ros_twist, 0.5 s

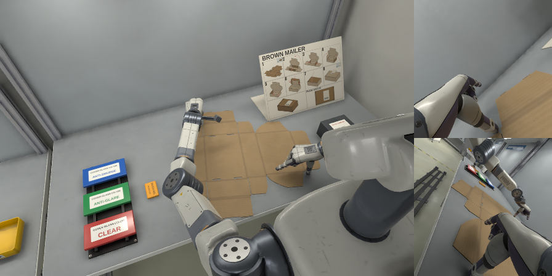R 402 -159 24, 10 22 -97, 38 89 24, 77, tips 12 -17 121, 15 106 124, 6 43 75, -10 40 66, -21 39 59. L 844 74 41, 47 -17 -86, -81 29 -50, 66, tips 16 7 125, 15 -106 124, 6 -43 75, -10 -40 66, -21 -38 60. Base. Camera -62 303 868, 65 -18 -74, -32 -94 -5

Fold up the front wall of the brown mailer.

right_twist: {linear: {x: -0.005, y: 0.003, z: 0.001}, angular: {x: 0.00, y: 0.01, z: 0.02}}
right_gripper: {position: 0.059}
right_thumb: {thumb_x: 0.004, thumb_y: 0.007, thumb_z: 0.003}
right_index: {index_x: 0.000, index_y: 0.000, index_z: 0.000}
right_middle: {middle_x: 0.000, middle_y: 0.000, middle_z: 0.000}
right_ring: {ring_x: 0.000, ring_y: 0.000, ring_z: 0.000}
right_little: {little_x: 0.000, little_y: 0.000, little_z: 0.000}
left_twist: {linear: {x: -0.007, y: 0.008, z: -0.001}, angular: {x: 0.00, y: 0.00, z: 0.00}}
left_gripper: {position: 0.079}
left_thumb: {thumb_x: -0.001, thumb_y: 0.009, thumb_z: -0.005}
left_index: {index_x: 0.000, index_y: 0.000, index_z: 0.000}
left_middle: {middle_x: 0.000, middle_y: 0.000, middle_z: 0.000}
left_ring: {ring_x: 0.000, ring_y: 0.000, ring_z: 0.000}
left_little: {little_x: 0.000, little_y: 0.000, little_z: 0.000}
cmd_vel: {linear: {x: 0.000, y: 0.000}, angular: {z: 0.000}}
